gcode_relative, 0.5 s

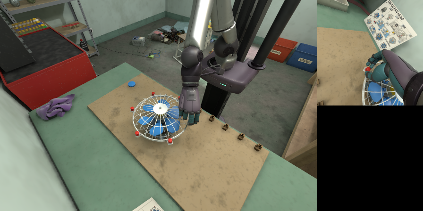R 468 106 146, -2 2 -100, 76 65 0, 16, tips 15 31 124, 24 63 125, 7 62 125, -10 41 63, -22 41 56. Base. Camera 795 263 626, -45 -48 -76, -70 71 -3

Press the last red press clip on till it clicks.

G91 G1 X-2.7 Y-2.5 Z0.8 A2.5 B-3.7 C-0.3 S15.8
M100 (index) 0.0 -1.2 0.0
M100 (ring) 0.1 -0.9 2.3
M100 (little) -0.3 -1.1 1.7
